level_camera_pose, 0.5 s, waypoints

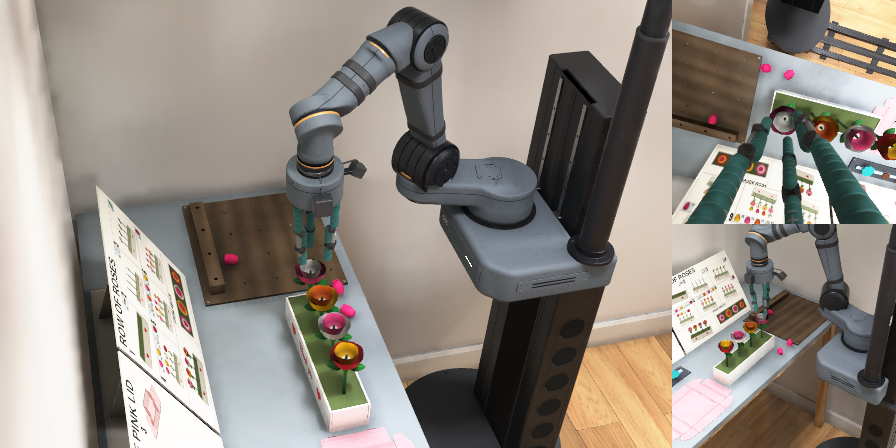R 10 1136 1313, 1 100 5, 96 0 -28, 38. Base. Camera 1332, 3 63 77, 100 -5 0
R503784578501600505596500472038 B500500500

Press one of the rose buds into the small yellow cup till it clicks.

R509783580500595530591487540038
